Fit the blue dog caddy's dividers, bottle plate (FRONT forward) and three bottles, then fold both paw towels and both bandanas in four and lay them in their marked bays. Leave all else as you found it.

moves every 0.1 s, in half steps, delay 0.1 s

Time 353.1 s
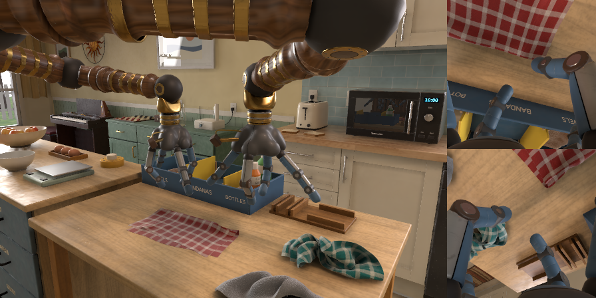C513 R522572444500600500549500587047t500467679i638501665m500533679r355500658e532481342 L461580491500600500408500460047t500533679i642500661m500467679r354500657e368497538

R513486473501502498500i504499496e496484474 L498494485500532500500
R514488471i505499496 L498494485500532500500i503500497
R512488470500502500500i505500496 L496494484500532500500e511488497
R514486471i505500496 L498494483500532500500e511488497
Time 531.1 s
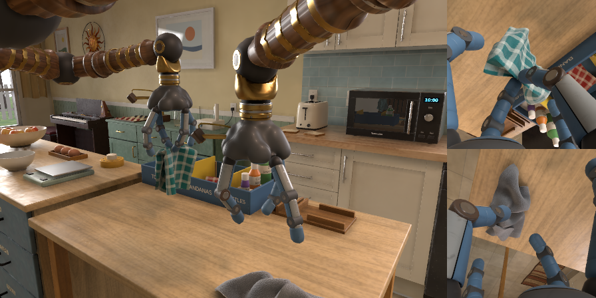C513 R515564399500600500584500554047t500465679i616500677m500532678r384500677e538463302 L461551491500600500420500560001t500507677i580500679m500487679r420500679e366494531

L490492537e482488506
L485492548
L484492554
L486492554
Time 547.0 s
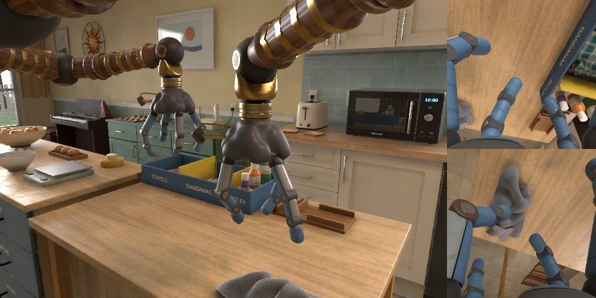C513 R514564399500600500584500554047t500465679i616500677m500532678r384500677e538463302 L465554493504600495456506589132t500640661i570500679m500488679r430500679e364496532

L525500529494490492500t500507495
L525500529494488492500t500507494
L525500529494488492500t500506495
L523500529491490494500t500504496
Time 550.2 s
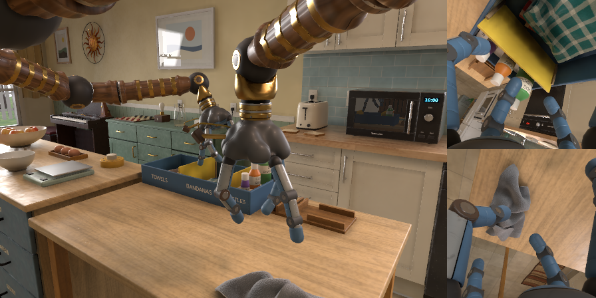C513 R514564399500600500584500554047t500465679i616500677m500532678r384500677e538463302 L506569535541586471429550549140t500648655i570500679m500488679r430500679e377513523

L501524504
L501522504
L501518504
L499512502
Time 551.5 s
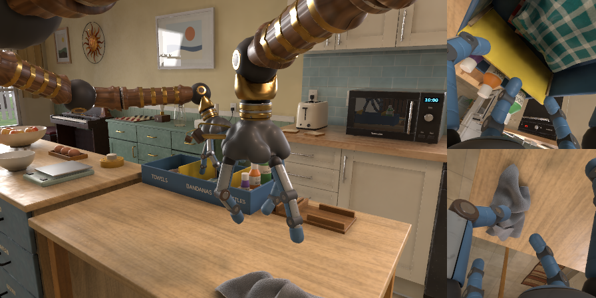C513 R514564399500600500584500554047t500465679i616500677m500532678r384500677e538463302 L508579537541587472429550549140t500648655i570500679m500488679r430500679e380516521

L496518499
L498522499
L499522498
L499518498
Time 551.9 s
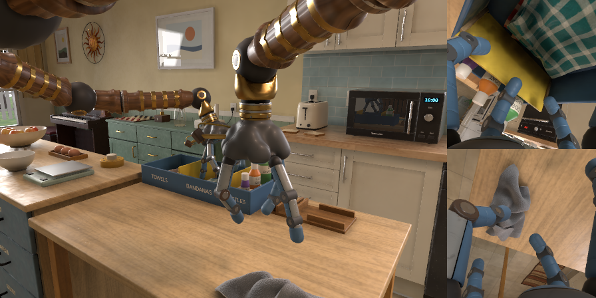C513 R514564399500600500584500554047t500465679i616500677m500532678r384500677e538463302 L508583536541586471429550549140t500648655i570500679m500488679r430500679e380519520

L496510499
L496506499
hold
hold
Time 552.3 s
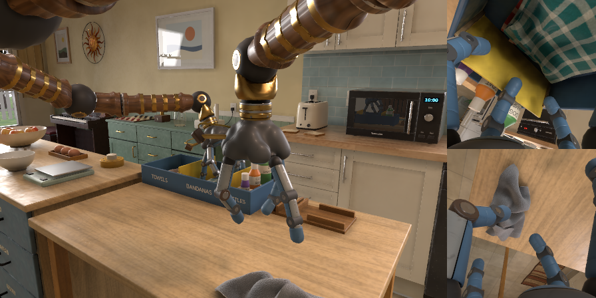C513 R514564399500600500584500554047t500465679i616500677m500532678r384500677e538463302 L508586536541586471429550549140t500648655i570500679m500488679r430500679e381520519

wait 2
L498500499
L498504501
L498508501
L498508499500502500500
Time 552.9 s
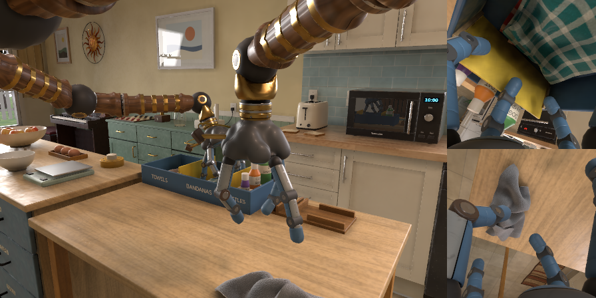C513 R514564399500600500584500554047t500465679i616500677m500532678r384500677e538463302 L508587537541586472429550549140t500648655i570500679m500488679r430500679e381520519

L498506499500506500500
L496502499500510500500
L496498499500512500500
L498498499500512500500
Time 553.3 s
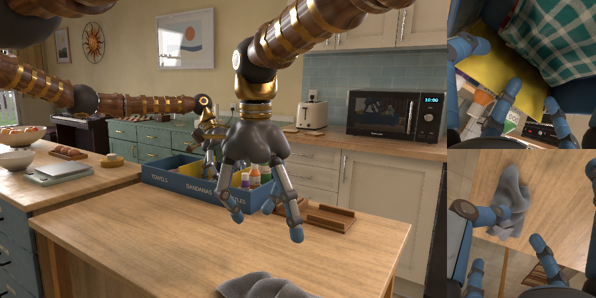C513 R514564399500600500584500554047t500465679i616500677m500532678r384500677e538463302 L508588537539587469432550554140t500648655i570500679m500488679r430500679e384520518

L498498499500512500500
L496498499501512498500e523484498
L496498499501512498500
L496498501500510500500
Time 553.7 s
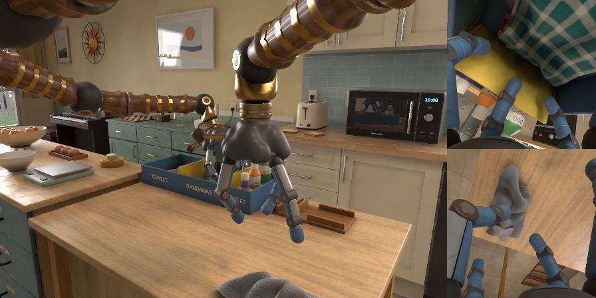C513 R514564399500600500584500554047t500465679i616500677m500532678r384500677e538463302 L508588537537586465438551560140t500648655i570500679m500488679r430500679e387517518

L496498499500508500500
L496496499500506500500
L496498501500504500500
hold
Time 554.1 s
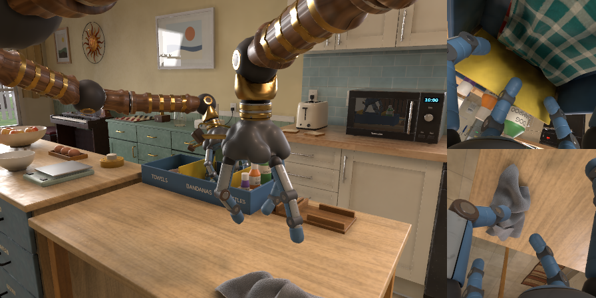C513 R514564399500600500584500554047t500465679i616500677m500532678r384500677e538463302 L508588537535586463441551563140t500648655i570500679m500488679r430500679e389516517

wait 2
L496496499
L496492499
L496488501
L496484501500498500500
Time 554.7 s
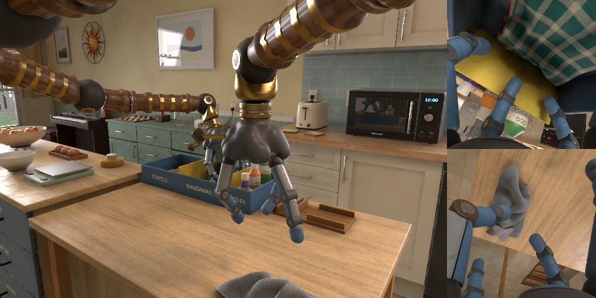C513 R514564399500600500584500554047t500465679i616500677m500532678r384500677e538463302 L508587537535586463441550563140t500648655i570500679m500488679r430500679e389516517

L494482500
L494480500500496500500
L494484500500490500500
L496488499500486500500
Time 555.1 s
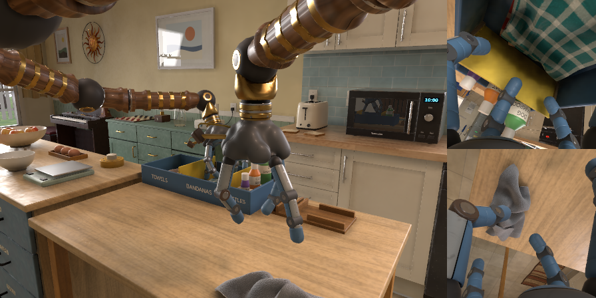C513 R514564399500600500584500554047t500465679i616500677m500532678r384500677e538463302 L507583537536586464439550561140t500648655i570500679m500488679r430500679e386515519

L497494497500486500500
L497496497500486500500
L496500499500484500500
L499502498501484498500
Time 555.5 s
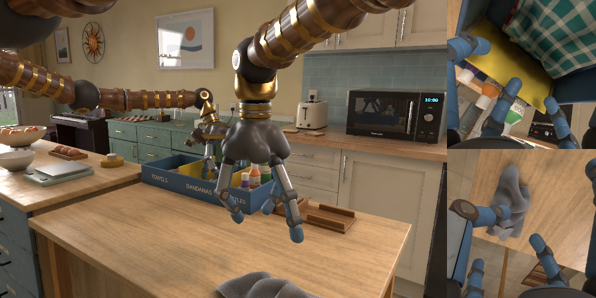C513 R514564399500600500584500554047t500465679i616500677m500532678r384500677e538463302 L507583537539587469432550554140t500648655i570500679m500488679r430500679e382517520

L499506496501488498500
L501512496500492500500
L501516496500496500500
L501516496
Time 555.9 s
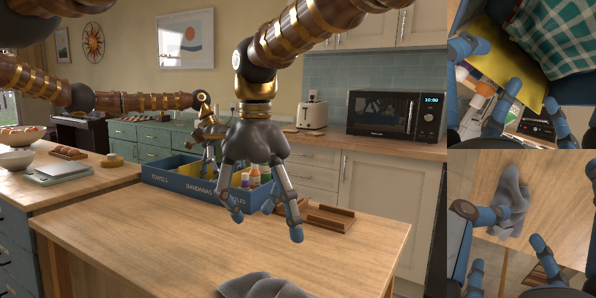C513 R514564399500600500584500554047t500465679i616500677m500532678r384500677e538463302 L508585537542587472428550548140t500648655i570500679m500488679r430500679e381520519

L499514498
L497512497
L496510499
L498506499
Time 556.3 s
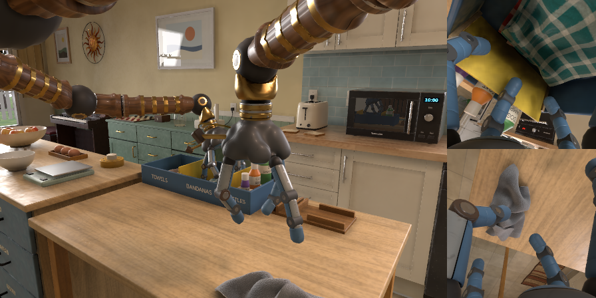C513 R514564399500600500584500554047t500465679i616500677m500532678r384500677e538463302 L508588536542587472428550548140t500648655i570500679m500488679r430500679e381521518

hold
hold
L496498499
hold
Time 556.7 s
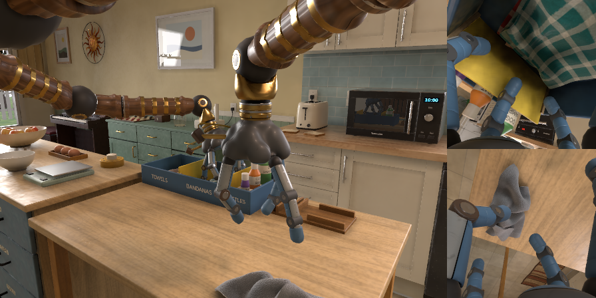C513 R514564399500600500584500554047t500465679i616500677m500532678r384500677e538463302 L509589536541587473428550548140t500648655i570500679m500488679r430500679e381521518

L496498499498504499500
L496498499498506499500
L498498499501508498500
L498500499501508498500e517490498
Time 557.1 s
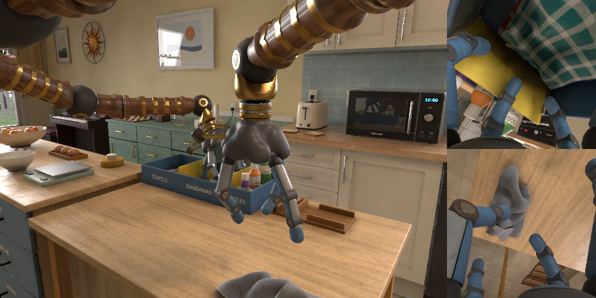C513 R514564399500600500584500554047t500465679i616500677m500532678r384500677e538463302 L508589536541587471430550551140t500648655i570500679m500488679r430500679e383521518

L496500499500508500500
L496498499500510500500
L498498499501510498500
L498498499501508498500
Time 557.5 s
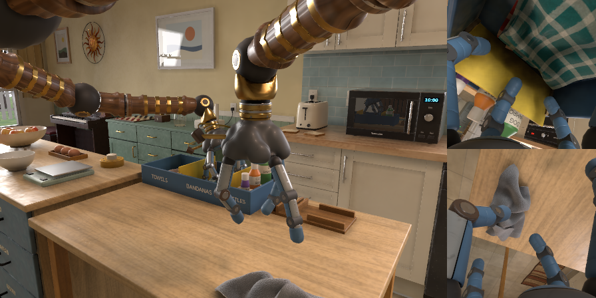C513 R514564399500600500584500554047t500465679i616500677m500532678r384500677e538463302 L508589536538587468433550555140t500648655i570500679m500488679r430500679e385519518

L496498499499508498500
L496498499499510498500
L496498499500510500500
L498500499500508500500
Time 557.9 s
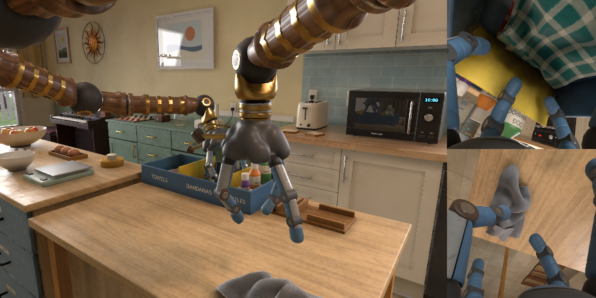C513 R514564399500600500584500554047t500465679i616500677m500532678r384500677e538463302 L508589536536587466437550559140t500648655i570500679m500488679r430500679e387518517

L498500501501508498500
L496498499501508498500
hold
L496498499498502499500
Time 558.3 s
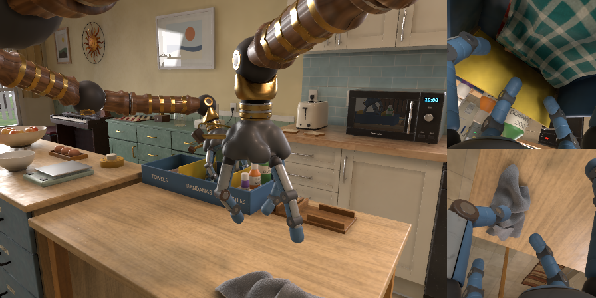C513 R514564399500600500584500554047t500465679i616500677m500532678r384500677e538463302 L508589536535587464440550562140t500648655i570500679m500488679r430500679e389517517

hold
hold
hold
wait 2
L496498499501502498500
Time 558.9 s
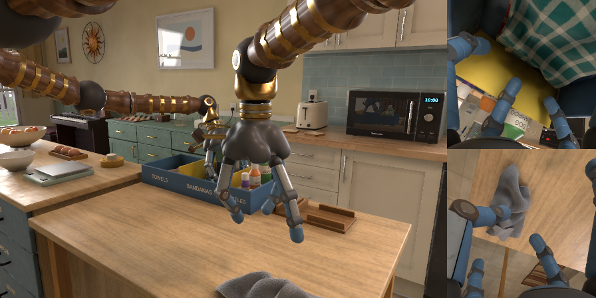C513 R514564399500600500584500554047t500465679i616500677m500532678r384500677e538463302 L508589536534587464440550562140t500648655i570500679m500488679r430500679e390517516

L496498501501504498500
L494498500500506500500
L494498500500508500500
L496498501500508500500
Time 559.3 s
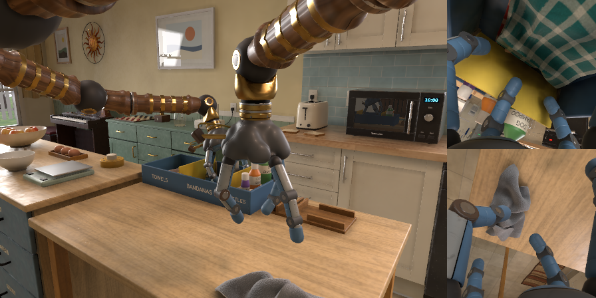C513 R514564399500600500584500554047t500465679i616500677m500532678r384500677e538463302 L508589536533587463443550565140t500648655i570500679m500488679r430500679e391516516

L495498503500506500500
L493498502501506498500
L494496500499508498500
L494496500498508499500t500505495
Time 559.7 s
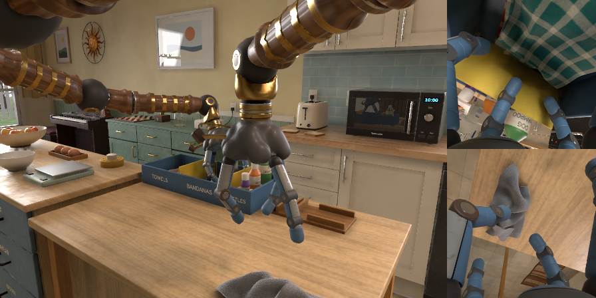C513 R514564399500600500584500554047t500465679i616500677m500532678r384500677e538463302 L507589537531586461446550568140t500648655i570500679m500488679r430500679e393515515

L496498501500506500500t500505496
L495500503500506500500t500505495
L494498500t500501499
L494498498500502500500t500498502
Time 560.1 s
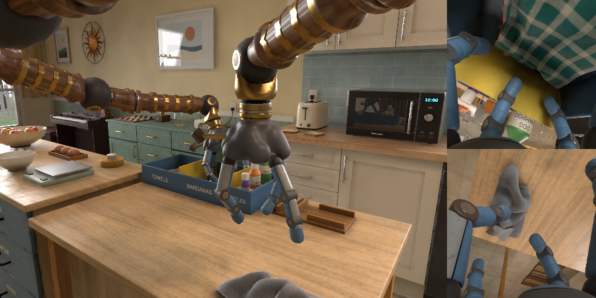C513 R515564399500600500584500554047t500465679i616500677m500532678r384500677e538463302 L507589538530586459449551570145t500653650i570500679m500488679r430500679e396514514

hold
hold
hold
L497494497
L497492497
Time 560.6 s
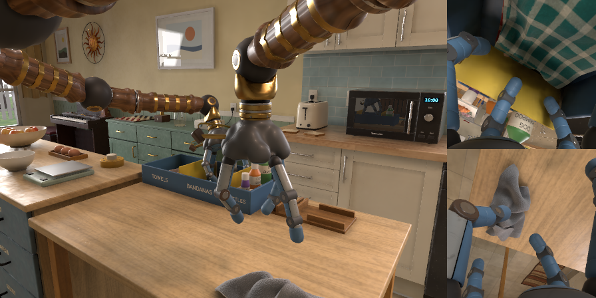C513 R514564399500600500584500554047t500465679i616500677m500532678r384500677e538463302 L506589538529586459449550570144t500651652i570500679m500488679r430500679e395514514

L496486499
L496482499
L498478499500498500500
L499476498500496500500
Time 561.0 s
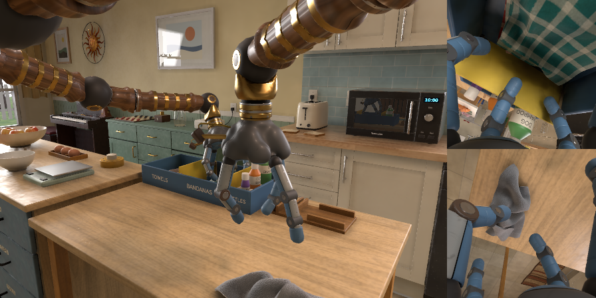C513 R514564399500600500584500554047t500465679i616500677m500532678r384500677e538463302 L507586537529586459449550570143t500651652i570500679m500488679r430500679e395513515

L499480498500490500500
L499488498501484498500
L499494496501480498500e477506510
L497498495500480500500
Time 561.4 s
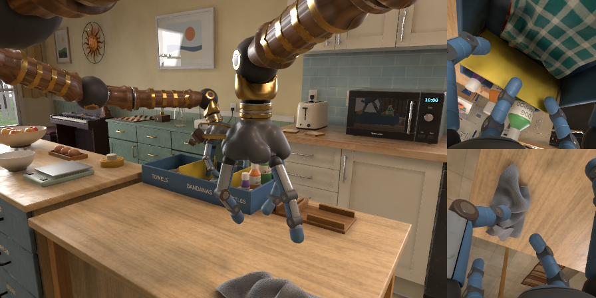C513 R514564399500600500584500554047t500465679i616500677m500532678r384500677e538463302 L507583537532587462444550566143t500651652i570500679m500488679r430500679e391514517

L499498496500480500500
L499502496498482499500
L501502496499486498500
L499506498500490500500
